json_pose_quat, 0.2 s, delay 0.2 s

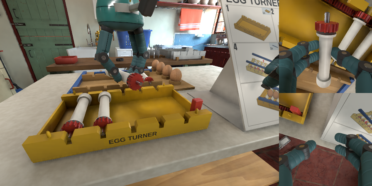R 428 -99 123, 32 23 -92, 83 -54 16, 32, tips 0 -25 145, 12 24 147, -12 24 146. L 410 161 99, 0 0 -100, -85 52 0, 16, tips 0 17 145, 12 -17 146, -12 -17 147. Base. Head 22 25. Camera 187 35 170, 84 34 -42, 38 -93 0
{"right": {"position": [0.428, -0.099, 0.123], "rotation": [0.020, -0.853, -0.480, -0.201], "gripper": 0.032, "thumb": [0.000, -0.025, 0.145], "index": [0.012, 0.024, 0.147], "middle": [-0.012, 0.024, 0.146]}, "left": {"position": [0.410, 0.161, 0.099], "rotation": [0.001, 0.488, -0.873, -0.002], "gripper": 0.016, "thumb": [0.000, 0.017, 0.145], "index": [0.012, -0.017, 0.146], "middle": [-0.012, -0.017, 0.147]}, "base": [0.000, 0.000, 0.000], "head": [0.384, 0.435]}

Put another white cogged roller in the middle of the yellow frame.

{"right": {"position": [0.428, -0.099, 0.122], "index": [0.012, 0.023, 0.146], "middle": [-0.012, 0.024, 0.147]}, "left": {"position": [0.374, 0.135, 0.083], "rotation": [0.004, 0.314, -0.949, -0.003], "gripper": 0.001, "thumb": [0.000, 0.002, 0.139], "index": [0.012, -0.005, 0.142], "middle": [-0.012, -0.005, 0.142]}}
